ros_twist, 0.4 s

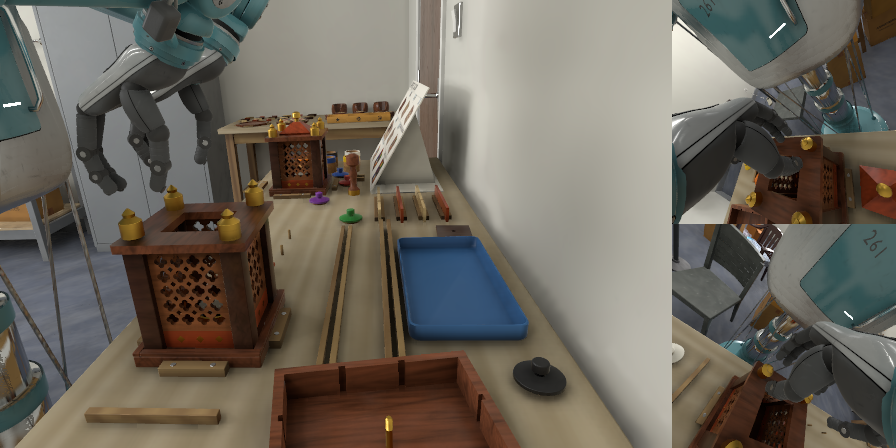R 332 -51 1047, 0 1 -100, -99 11 0, 36, tips 15 21 124, 24 72 125, 7 72 125. L 337 59 1048, 0 0 -100, 79 61 0, 36, tips 16 -21 124, 24 -72 125, 6 -72 125. Base. Camera 590 -494 1153, -9 94 -34, 100 8 -5

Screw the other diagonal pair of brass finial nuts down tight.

right_twist: {linear: {x: -0.029, y: 0.000, z: -0.028}, angular: {x: -0.01, y: 0.00, z: 0.60}}
right_gripper: {position: 0.037}
right_thumb: {thumb_x: 0.000, thumb_y: 0.000, thumb_z: 0.000}
right_index: {index_x: 0.000, index_y: 0.000, index_z: 0.000}
right_middle: {middle_x: 0.000, middle_y: 0.000, middle_z: 0.000}
left_twist: {linear: {x: 0.057, y: 0.002, z: -0.001}, angular: {x: 0.01, y: 0.00, z: 1.30}}
left_gripper: {position: 0.036}
left_thumb: {thumb_x: 0.000, thumb_y: 0.000, thumb_z: 0.000}
left_index: {index_x: 0.000, index_y: 0.000, index_z: 0.000}
left_middle: {middle_x: 0.000, middle_y: 0.000, middle_z: 0.000}
cmd_vel: {linear: {x: 0.000, y: 0.000}, angular: {z: 0.000}}
